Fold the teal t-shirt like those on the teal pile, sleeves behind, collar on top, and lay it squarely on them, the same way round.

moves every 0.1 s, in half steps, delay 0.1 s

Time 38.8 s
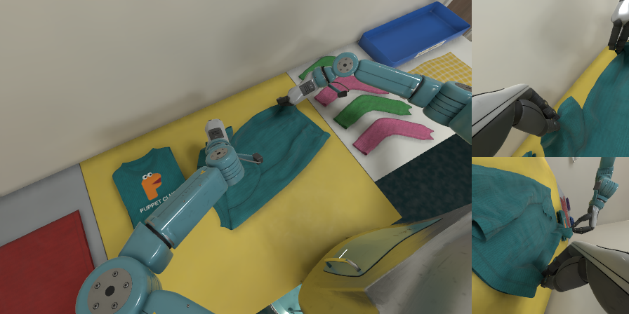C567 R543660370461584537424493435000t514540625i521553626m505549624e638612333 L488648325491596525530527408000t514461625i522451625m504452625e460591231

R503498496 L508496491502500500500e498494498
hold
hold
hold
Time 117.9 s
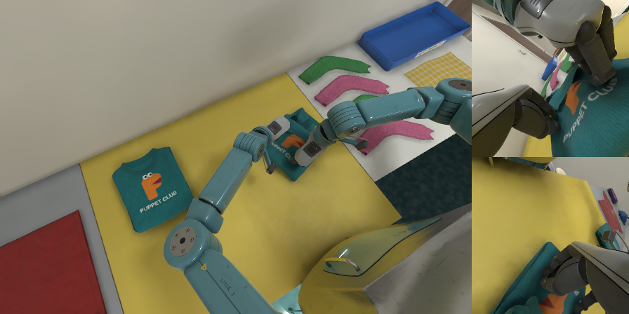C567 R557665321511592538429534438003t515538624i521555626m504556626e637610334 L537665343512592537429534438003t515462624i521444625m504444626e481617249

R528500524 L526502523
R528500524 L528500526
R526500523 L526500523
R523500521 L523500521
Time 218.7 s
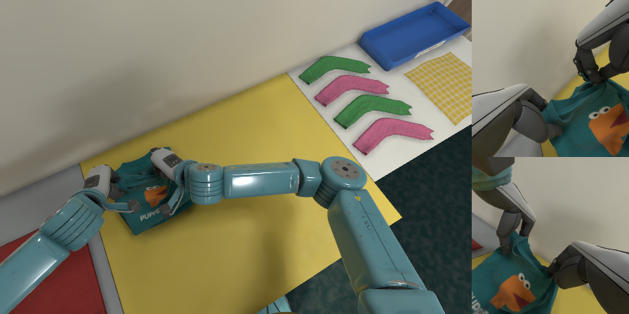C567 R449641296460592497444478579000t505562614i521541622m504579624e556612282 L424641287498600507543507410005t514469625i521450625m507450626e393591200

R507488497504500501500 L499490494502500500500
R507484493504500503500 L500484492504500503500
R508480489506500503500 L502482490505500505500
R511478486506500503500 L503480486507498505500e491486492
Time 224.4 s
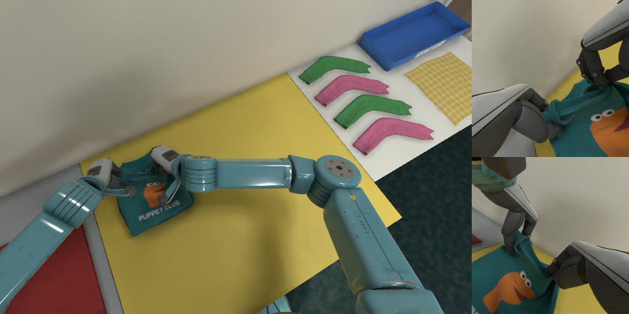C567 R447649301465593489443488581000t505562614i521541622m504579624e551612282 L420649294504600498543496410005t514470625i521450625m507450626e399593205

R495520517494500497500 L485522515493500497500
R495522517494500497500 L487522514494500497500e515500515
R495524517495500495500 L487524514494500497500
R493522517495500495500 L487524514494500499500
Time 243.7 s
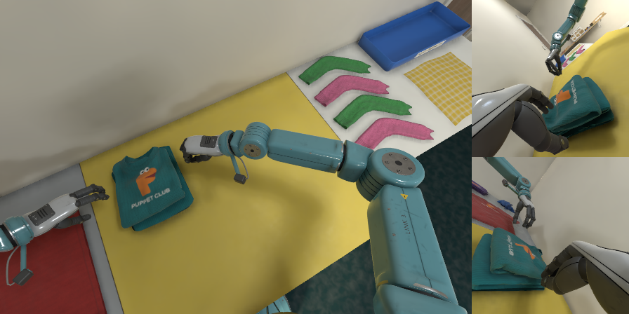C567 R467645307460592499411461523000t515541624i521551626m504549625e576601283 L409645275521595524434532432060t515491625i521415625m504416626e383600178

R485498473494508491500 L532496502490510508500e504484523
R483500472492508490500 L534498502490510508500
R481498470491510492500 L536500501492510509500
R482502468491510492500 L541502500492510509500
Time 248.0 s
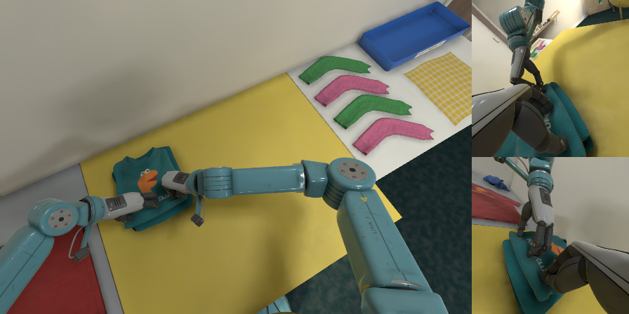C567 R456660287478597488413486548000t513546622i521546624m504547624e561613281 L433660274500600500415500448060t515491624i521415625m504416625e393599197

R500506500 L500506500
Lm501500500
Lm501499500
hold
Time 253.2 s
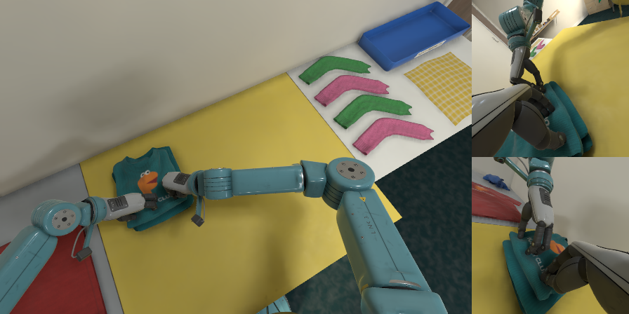C567 R456662287478597488413486548000t513546622i521546624m504547624e561613281 L433662274500600500415500448044t515483625i521424625m504424625e393600197

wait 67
R502500500 L502502500
R504500499 L504502499
R506502499 L507502497
R506502499 L507500497
R509500498 L509500498
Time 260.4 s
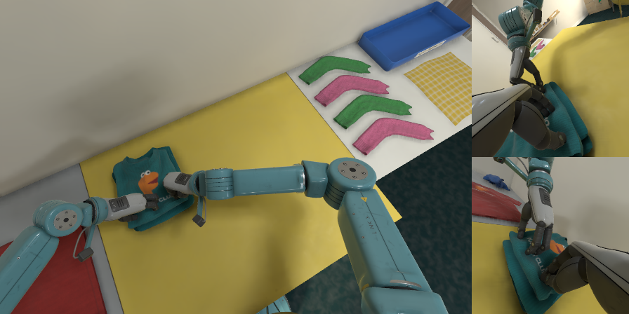C567 R457662287478597488413486548000t513546622i521546624m504547624e562613281 L434662274500600500415500448044t515483625i521424625m504424625e393600197

R511500498 L511500498
R511502498 L511502498
R508500500 L511502498
R508500500 L509500498
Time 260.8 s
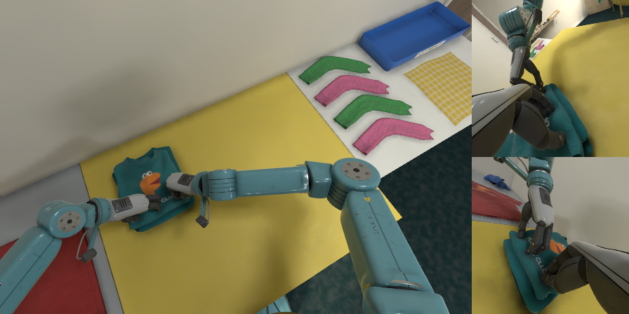C567 R459662286478597488413486548000t513546622i521546624m504547624e564613281 L436663273500600500415500448044t515483625i521424625m504424625e393600197

R508500500 L509500498
R507500497 L507500497
R504500499 L506500499
hold
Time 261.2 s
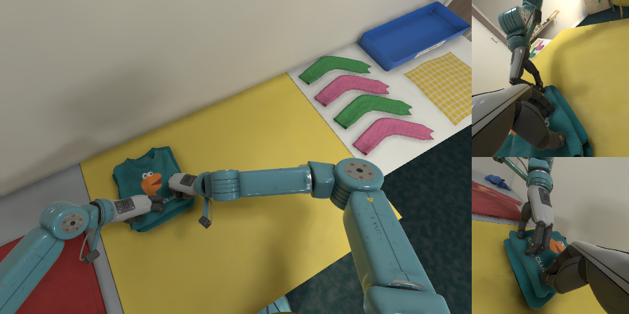C567 R460662286478597488413486548000t513546622i521546624m504547624e565613281 L438662273500600500415500448044t515483625i521424625m504425625e393600197

hold
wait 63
R500498502 L500502500
R497496504 L500504500
R493494505
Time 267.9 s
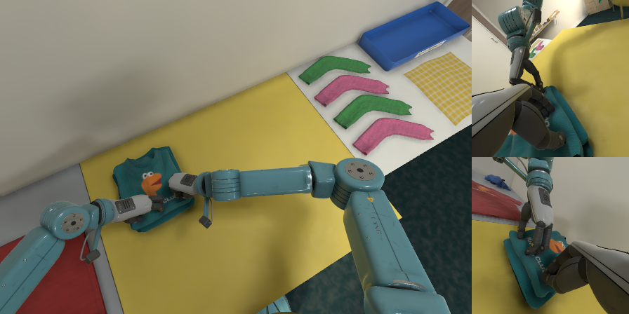C567 R460662286478597488413486548000t513546622i521545624m504547624e565612281 L438663273500600500415500448044t515483625i521424625m504425625e393600197

R491494506 L500504498
R490494508
R488494508 L500502500
R486494510
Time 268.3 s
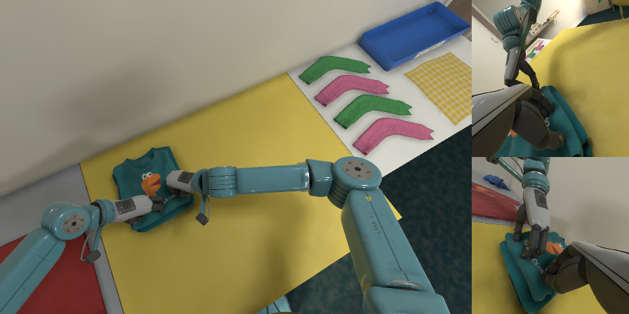C567 R458660288478597488413486548000t513546622i521545624m504547624e563612282 L438663273500600500415500448044t515483625i521424625m504425625e393600197

R486496512
R483498513
R481500513
R481500515
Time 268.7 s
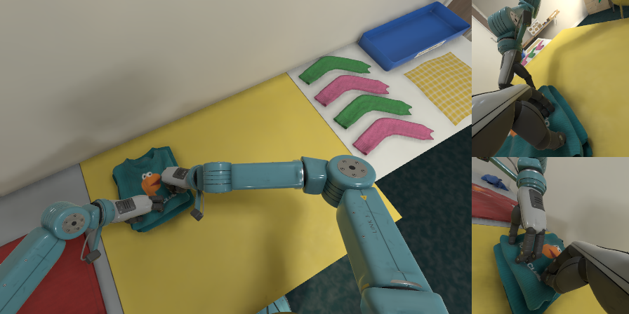C567 R454660291478597488413486548000t513546622i521545624m504547624e559611282 L438663273500600500415500448044t515483625i521424625m504425625e393600197

R481500517
R481498517
R481498517
R483500517
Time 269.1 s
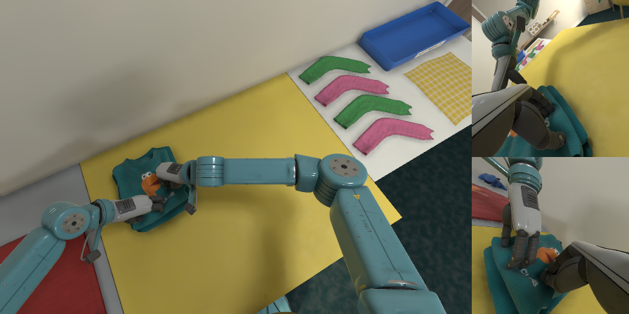C567 R450660294478597488413486548000t513546622i521545624m504547624e555611283 L438663273500600500415500448044t515483625i521424625m504425625e393600197

R485500517
R485500517
R485500517
R485500517
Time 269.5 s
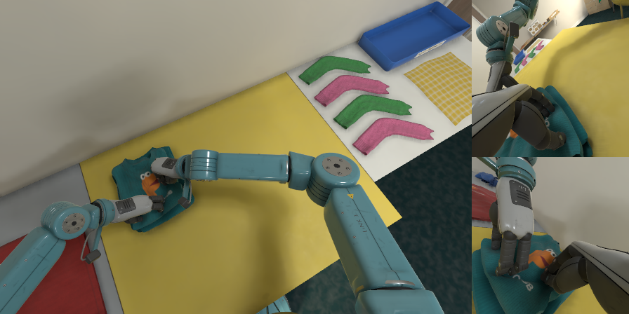C567 R447660298478597488413486548000t513546622i521545624m504547624e551610283 L438663273500600500415500448044t515483625i521424625m504425625e393600197

R487500516
R489500514i496476485
R491502515
R490500512
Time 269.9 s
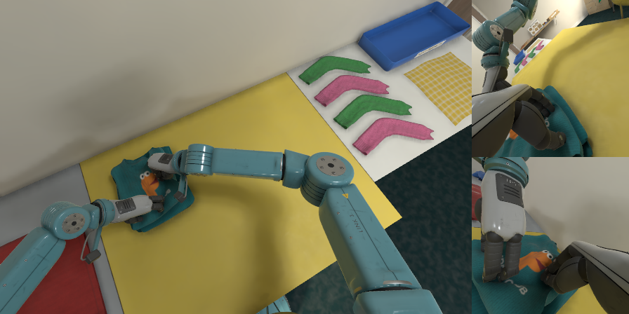C567 R444660301478597488413486548000t513546622i521545624m504547624e548610283 L438663273500600500415500448044t515483625i521424625m504425625e393600197

R492500513
R494500511
R495502507
hold
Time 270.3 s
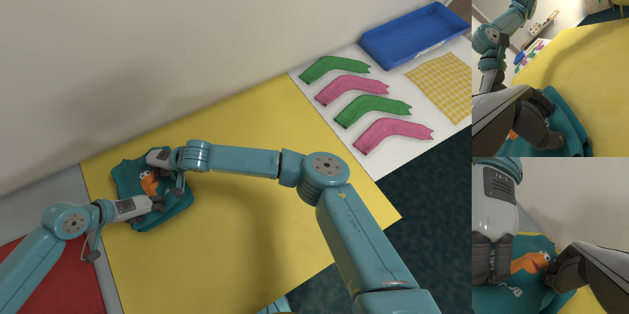C567 R443660302478597488413486548000t513546622i521545624m504547624e546609283 L438663273500600500415500448044t515483625i521424625m504425625e393600197

R500500502
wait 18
R497500504
R495500507
R494500511e489490502
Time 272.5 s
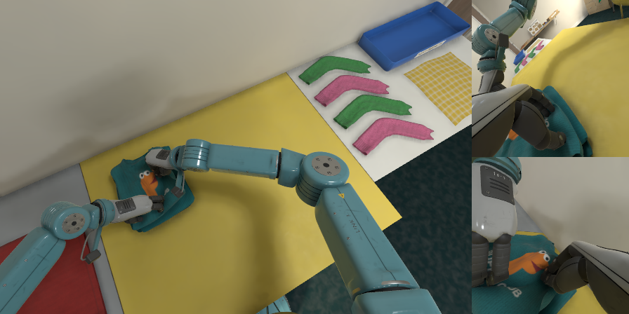C567 R443660303478597488413486548000t513546622i521545624m504547624e545609283 L438663273500600500415500448044t515483625i521424625m504425625e393600197

R493500513
R493500517
R490500519
R490498522
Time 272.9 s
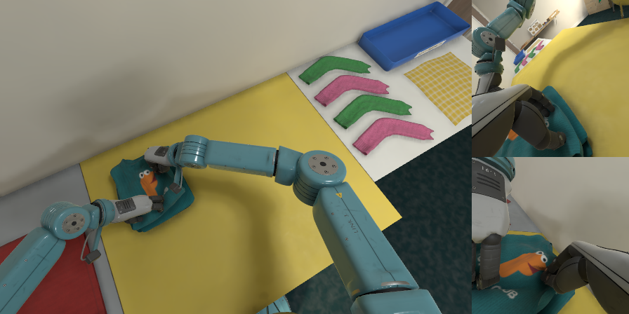C567 R441659307478597488413486548000t513546622i521545624m504547624e543607283 L438663273500600500415500448044t515483625i521424625m504425625e394600197

R488500522
R487500524
R487500526
R487498528
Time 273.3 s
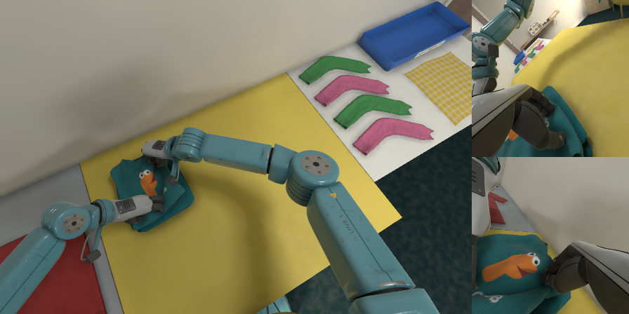C567 R438659312478597488413486548000t513546622i521545624m504547624e538607282 L438663273500600500415500448044t515483625i521424625m504425625e394600197

R486498530
R488500530
R488500530
R489498526
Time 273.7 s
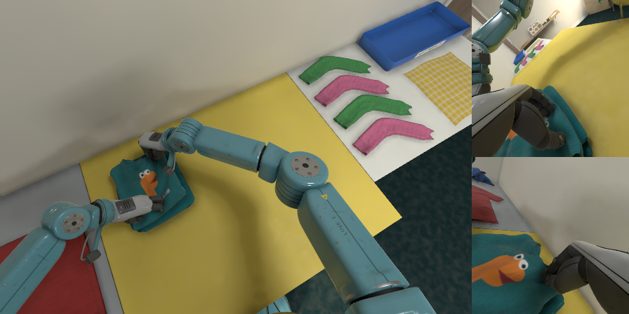C567 R436659317478597488413486547000t513546622i521545624m504547624e531606281 L438663273500600500415500448044t515483625i521424625m504425625e394600197

R490498522502500500500
R495496517504500503500
R497492516505500505500
R497490514505500507500
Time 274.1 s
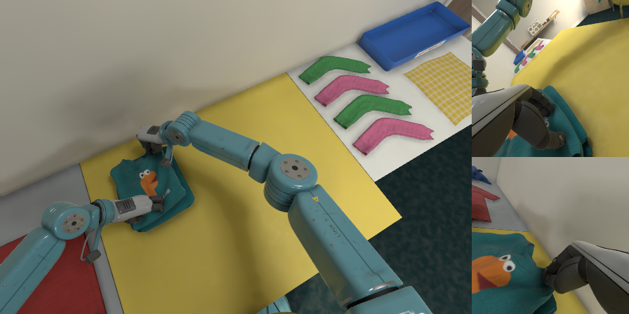C567 R434658321477597489413484547000t513546622i521545624m504547624e528605280 L438663273500600500415500448044t515483625i521424625m504425625e394600197

R498490512503500507500
R498488510503500507500
R499486508503500505500
R499488504503500505500
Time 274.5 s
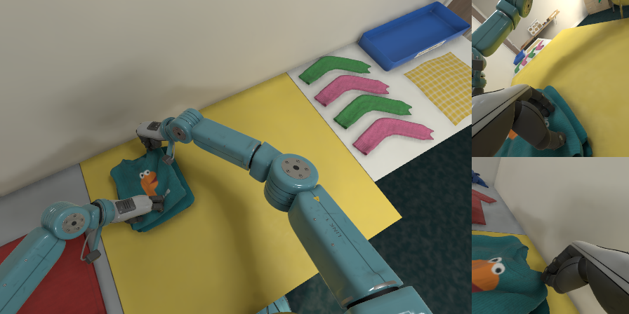C567 R434656324472596492414479547000t513546622i521545624m504547624e529605280 L438663273500600500415500448044t515483625i521424625m504425625e394600197

R500488502
R502492502502500502500t506527485i497483490m501492495
R502492502t504520489i499488493m500495496
R502496500500500502500t503513493i500493496m500498498
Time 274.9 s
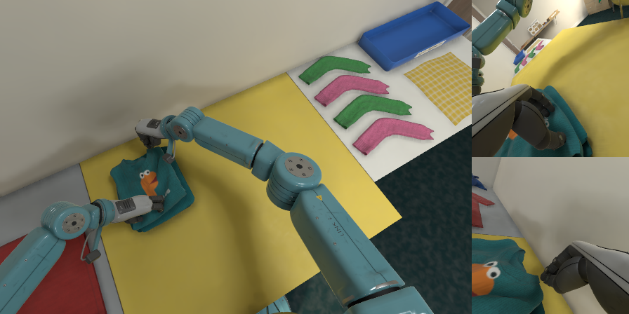C567 R434653325470595493415476546000t512546622i520548625m503547624e530605281 L438663273500600500415500448044t515483625i521424625m504425625e394600197

Rt502504497i501496498m500501500
Rt501496501i502500501m501503502
Rt500495501i499503502
Ri500501501m500502501
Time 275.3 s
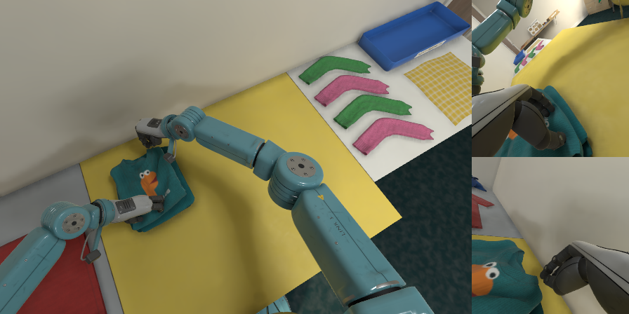C567 R434653325469595493415476546000t513544622i523550625m503549625e531605281 L438663273500600500415500448044t515483625i521424625m504425625e394600197

hold
R506496501502500500500
R512492502504498503500t501506498i499495498m500497499
R518490503505494505500t503521491i497485493m501492496
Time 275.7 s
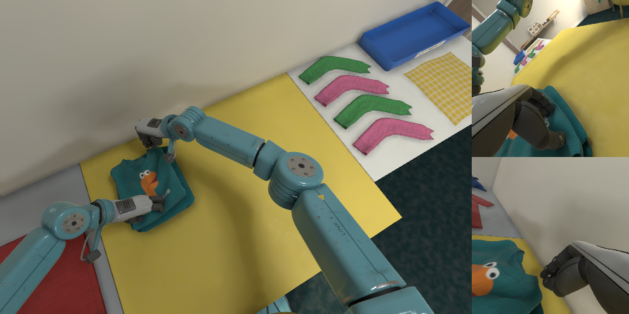C567 R435652325469595494415475546000t513542622i523550626m503551626e533605281 L438663273500600500415500448044t515483625i521424625m504425625e394600197

R522488504507492505500t504525487i498483491m501490495
R528484503509492508500t503516492i501488495m501494497
R532482504509492508500t504508496i505494498m502497498
R536486505509490508500t503499500i503501501m501500500e548502507
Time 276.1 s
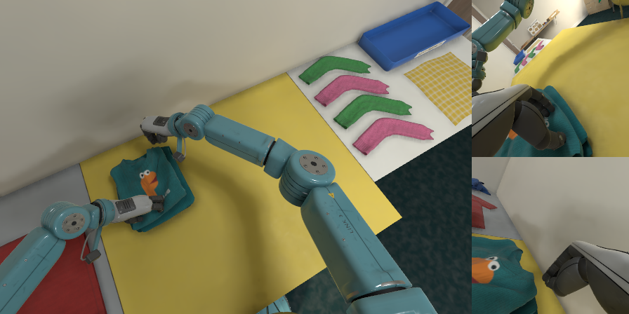C567 R440649326464593498414468539000t512547620i524543623m502550625e541607283 L438663273500600500415500448044t515483625i521424625m504425625e394600197

R538488505510488510500t500494502i500508503m501501501
R540494503510488510500i500506502m501500500
R542498504510488510500
R544502504508486510500i500501500
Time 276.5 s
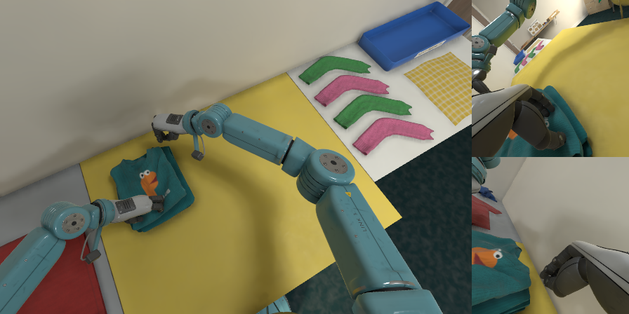C567 R449647327458591502413459528000t512543621i523549625m503551626e551609283 L438663273500600500415500448044t515483625i521424625m504425625e394600197

R544504504508484512500i500501500
R542506502508484512500
R542510502508484512500
R542512504506484509500m500499499
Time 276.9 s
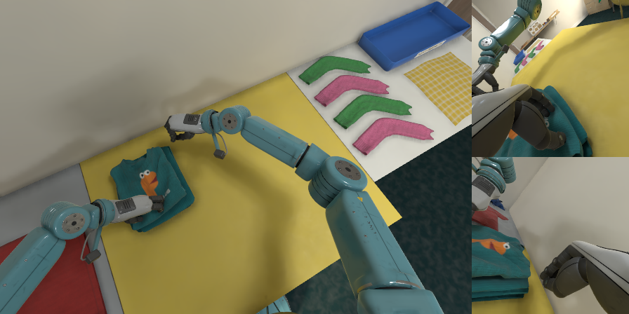C567 R456648327451587502414451518000t512542622i523548625m503551626e557615280 L438663273500600500415500448044t515483625i521424625m504425625e394600197

R540516503506484509500
R536518503507486507500
R535518500505488507500m500499500
R531518500505490507500t501500500
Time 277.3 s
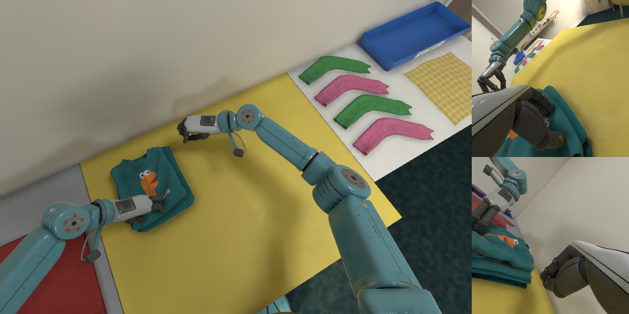C567 R465651328444583500417445505000t512541622i523547625m503551625e560619278 L438663273500600500415500448044t515483625i521424625m504425625e394600197

R526518501505490505500i500502501m501498500
R520516500503492505500m501498499
R516510501503494505500
R510506500t500501500
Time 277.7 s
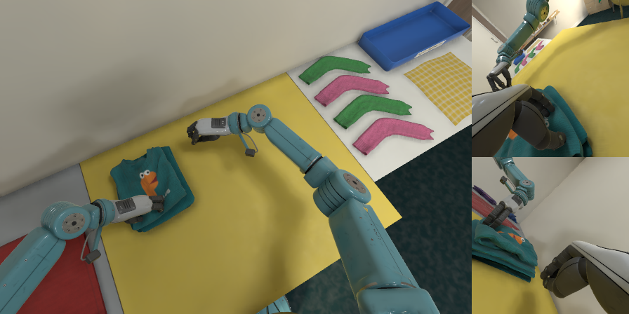C567 R470654328441581499419441499000t513541622i523549625m504550626e560621276 L438663273500600500415500448044t515483625i521424625m504425625e394600197

hold
hold
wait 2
Rt500501500i500499499
hold
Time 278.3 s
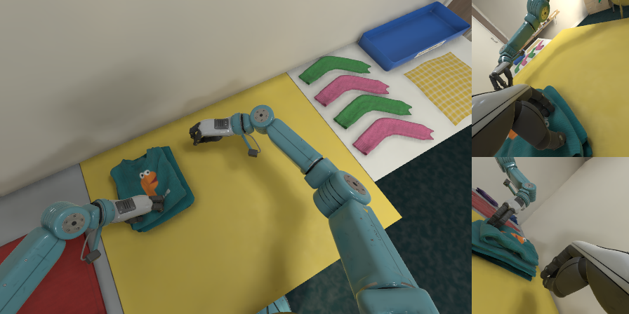C567 R470654328441581499419441498000t513542622i523550626m504550625e561621276 L438663273500600500415500448044t515483625i521424625m504425625e394600197

hold
Ri499499500
Ri500499500m500499499
R501498496498502498500t500493502i500505502m500507501 L500496500
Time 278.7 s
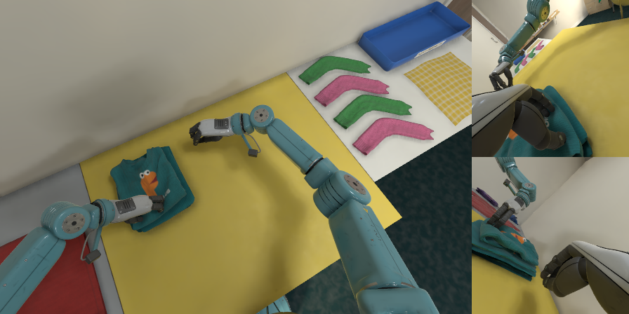C567 R470654328441581499419441498000t513542622i523550625m504550625e561621276 L438663273500600500415500448044t515483625i521424625m504425625e394600197

R501496494498504498500t499481502i500519502m499516501 L500492500t500501500i500499500m500498501
R504494491500506498500t500475502i500524501m500525501 L500488500i500498500
R504492489501506496500t501480500i499521499m500519499 L500486500m500498500
R507490487499508496500m501512499 L500484500
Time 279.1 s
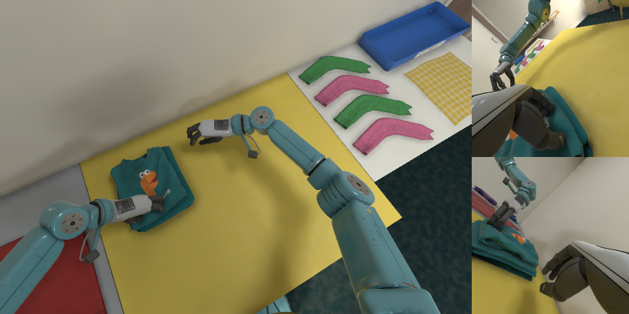C567 R471653326443582501418443501038t513520624i523572627m503573626e565621276 L438661273500600500415500448046t515484625i521423625m504423625e393599197

R505490483499508496500t501496500i499506499e536488501 L500480500e494482501
R506490481499510496500t501499500 L500478500
R506486481499512494500 L500478500
R504488478499512494500 L500478500
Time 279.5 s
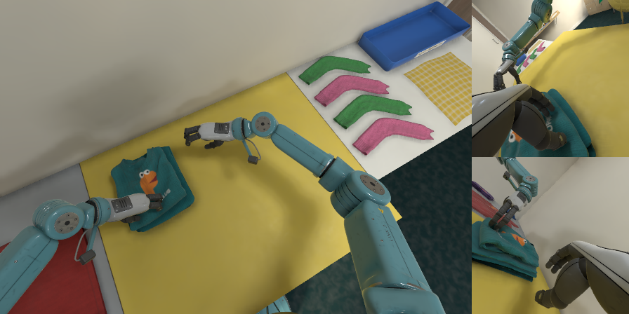C567 R472651323446584504416446507047t514516624i522578626m504577626e573618276 L438657273500600500415500448046t515484625i521423625m504423625e392596197

R502486476499512494500t501500501 L500476500
R503486474499512494500 L500476500
R505484474499514494500 L500476500
R505484472497514493500 L500478500502496500500
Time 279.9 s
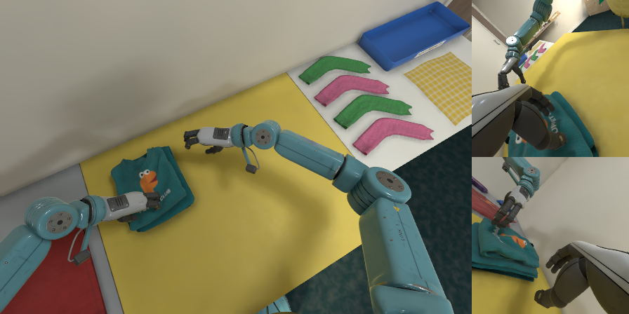C567 R473648318451587509415451516047t515516625i522578626m504577626e580612277 L438651273500600500415500448046t515484625i521423625m504423625e391594197

R504486470497514493500 L500480500502490500500
R502486468497514493500 L498482498504478499500
R502486470497516493500 L496482497507468497500
R502486470497516493500 L497482495507464495500
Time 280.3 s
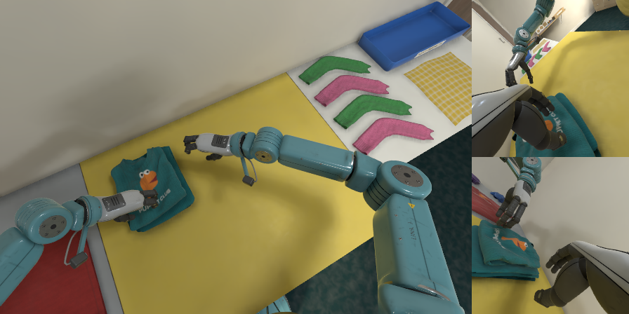C567 R474645311457589513415455526047t515516625i522578626m504577626e584609277 L437647273501600503423502436046t515484625i521423625m504423625e388591193

R501488472497516493500 L495482493507464495500e479476472
R499488471497516493500 L496482491509462496500e481476472
R498488469495516493500 L494482491507462497500
R496488469495516493500 L492484488507462497500
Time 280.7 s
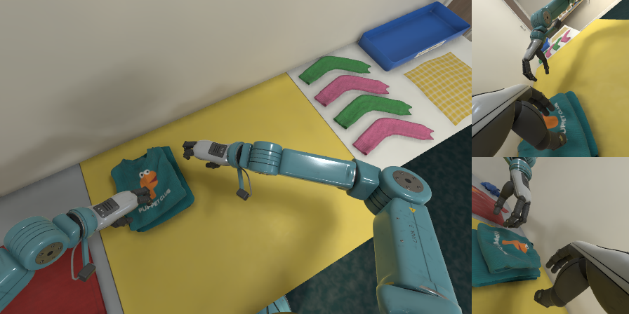C567 R475643306462591515416459536047t515516625i522578626m504577626e584612275 L437644271502600509441508420046t515484625i521423625m504423625e384587187

R495490471495516493500 L492486488507464497500
R495490471497516493500 L492488486507464495500
R494490468497514493500 L490486488507464495500
R493488470497514493500 L490488488507466497500
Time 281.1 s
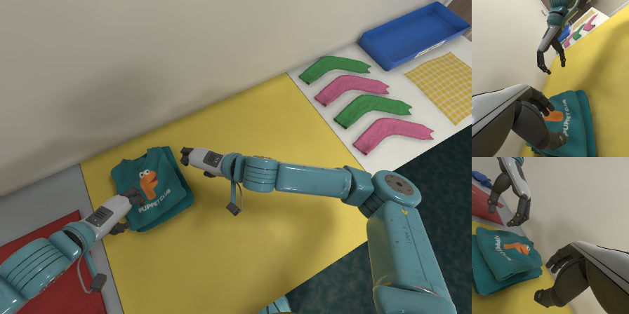C567 R474641299469594517419465547047t515516625i522578626m504577626e580616274 L435641269501599514464513408046t515484625i521423625m504423625e382588182

R493490472497514493500 L490490486507466497500
R491492472497512495500 L490492486507468497500
R491494472495512495500 L490492488505470497500
R491494474495512493500 L492492488505472497500
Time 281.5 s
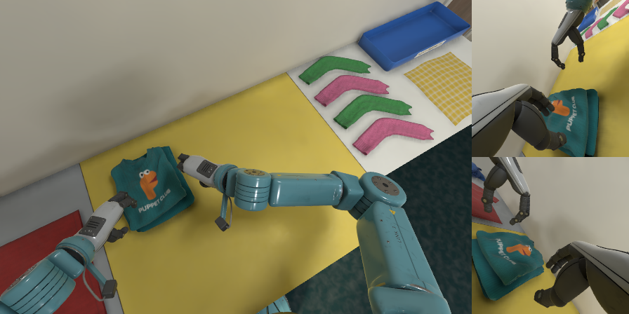C567 R472639293475595517423470556047t515516625i522578626m504577626e575619275 L432638266499598519490519402046t515484625i521423625m504423625e381592178

R490494476497510493500 L492494488504474499500
R492496476499508496500 L492496488504476499500e499506496
R493496480498508498500 L492498488504478499500e500504498
R493496482498508498500 L492498490504480499500
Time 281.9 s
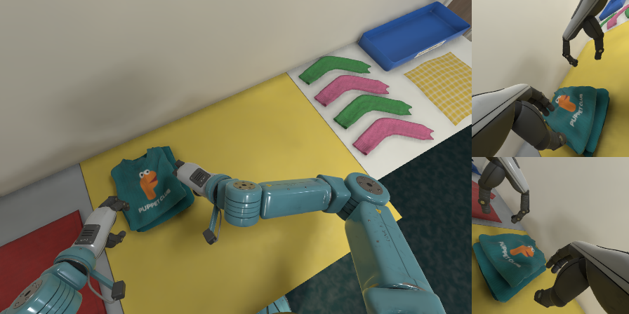C567 R471638288479596517426473562047t515516625i522578626m504577626e568621275 L431637264497597522508522403046t515484625i521423625m504423625e381594178

R495496485499508496500e477500506 L494498491504484499500
R496498487499506496500 L495500493502486498500
R496498491498504498500 L497500493500490498500
R497498495
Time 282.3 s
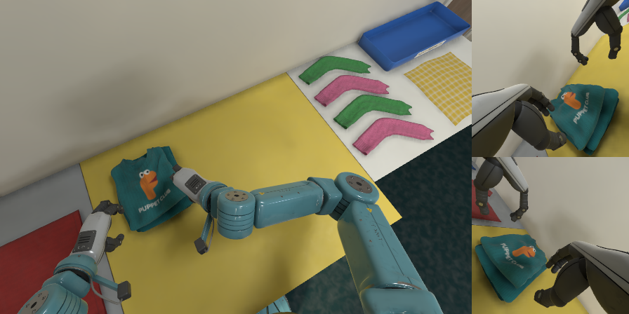C567 R470637285482597517428475565047t515516625i522578626m504577626e564621276 L429637262496597524518524405046t515484625i521423625m504423625e381595177

hold
hold
R500504498502500502500 L502504498502500502500
R501506496 L503506496504498503500
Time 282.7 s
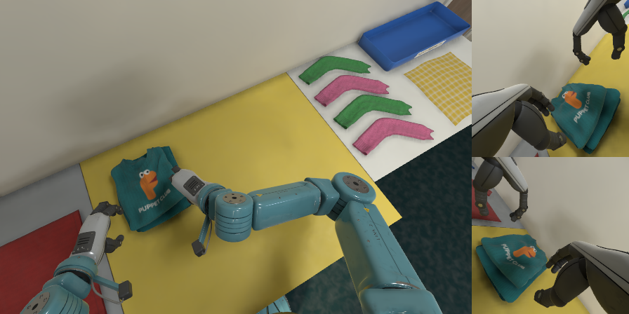C567 R470637284481597517429475566047t515516625i522578626m504577626e564622275 L430637262495597524519525405046t515484625i521423625m504423625e381595177

R499508494503500505500 L505508495506498501500
R499508494505500505500 L505508493506498501500
R500510492505502505500 L506510491508498501500
R500512492507502507500 L506512491510498502500
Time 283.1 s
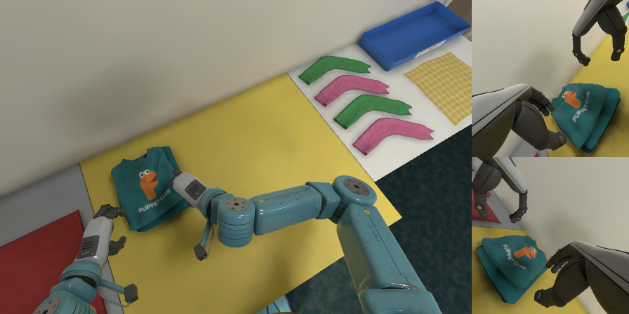C567 R470639283479596520430471565047t515516625i522578626m504577626e565624274 L430639260494596529520529406046t515484625i521423625m504423625e382598176

R498514491509502508500 L508516491510498502500
R498514491508502510500 L508516491512498502500
R496516491508500510500 L507518493511498504500
R496518491508500510500 L507518493511496504500
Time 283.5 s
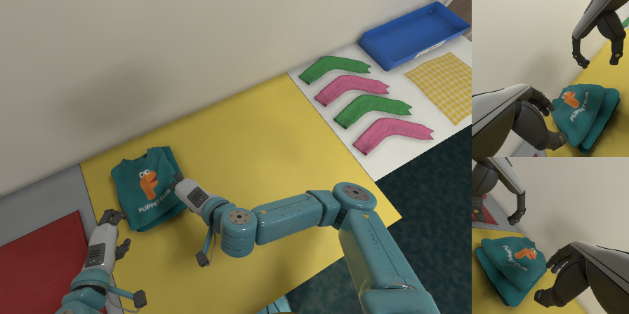C567 R469642282472592527433461564047t515516625i522578626m504577626e568627270 L432642259491592537521538410046t515484625i521423625m504422625e383603174

R495518493510502510500 L507518493514496503500
R493518493510502510500 L507520493514498503500
R493518493510502510500 L507520495514498503500e507522495
R493520493510502510500 L507520497514496503500
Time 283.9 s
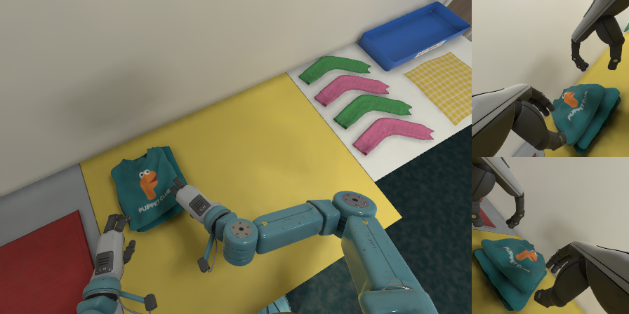C567 R467646280466588534437452561047t515516625i522578626m504577626e569631266 L434646258488588546522548415046t515484625i521423625m504422625e384609172

R491520492510502512500 L506522499514496503500
R491518492510502510500 L506522499513498505500
R491520494510502510500 L506522501513498505500
R490520498510502510500 L504520503513498505500
